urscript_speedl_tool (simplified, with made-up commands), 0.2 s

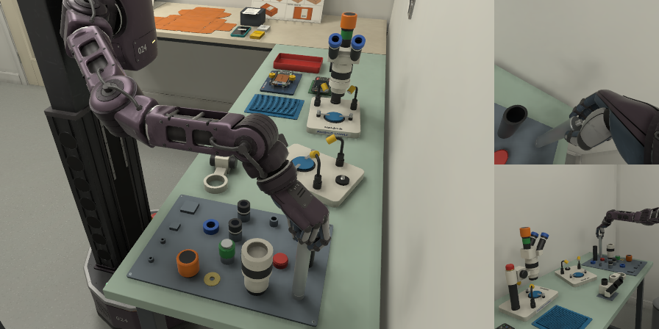R 100 492 465, 0 100 0, 85 0 -52, 17, tips 13 25 104, 20 55 105, 4 54 105, -8 34 51, -18 33 46. Base. Camera 651, 0 59 81, 100 0 0

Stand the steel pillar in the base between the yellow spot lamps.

speedl(in_tool([0.007, 0.002, -0.018, 0.00, 0.00, 0.00]), a=5)
rq_move(248)
set_thumb([-0.001, 0.008, -0.005])
set_index([0.000, -0.005, -0.002])
set_middle([0.000, -0.006, -0.004])
set_ring([0.000, 0.000, -0.006])
set_little([0.000, 0.000, -0.005])
set_base([0.000, 0.000, 0.00])
